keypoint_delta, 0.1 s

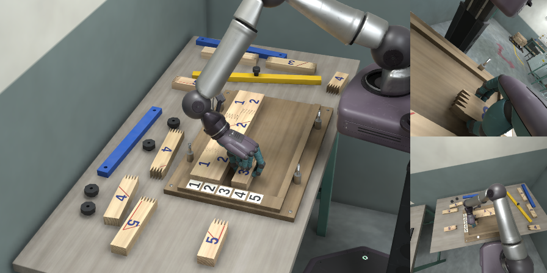R 90 1114 1380, 9 100 -4, 94 -10 -33, 36, tips 15 20 124, 23 70 125, 6 70 125, -10 42 56, -22 42 51. Base. Camera 1148, -1 59 81, 100 2 0

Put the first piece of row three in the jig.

R499503492513498494485501504t504541485i498478493m500480493r500499501l500500500
